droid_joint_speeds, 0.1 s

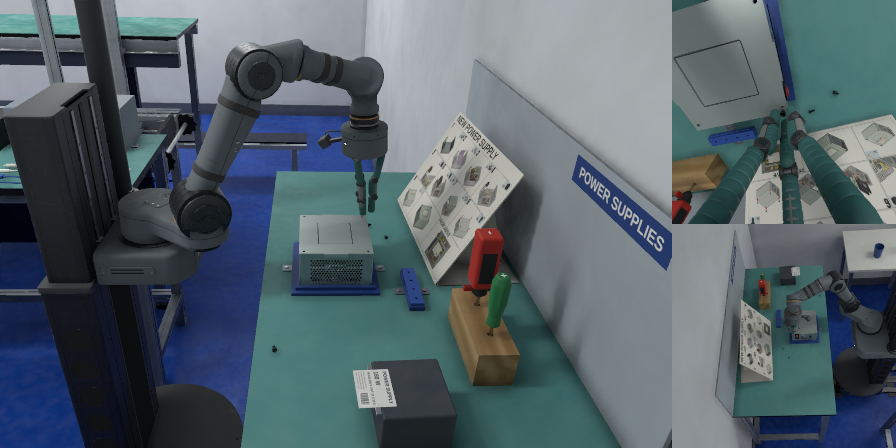R joints 36 -59 18 89 -25 82 -30, 535 47 119, 7 0 -100, -50 87 -3, 12. Torso joints 659. Base. Camera 400 -1067 688, 5 87 -48, 100 -4 3

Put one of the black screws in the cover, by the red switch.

[0.00, 0.00, 0.01, 0.01, 0.01, -0.02, 0.01, 0.92, 0.000, 0.000, 0.000, 0.00]
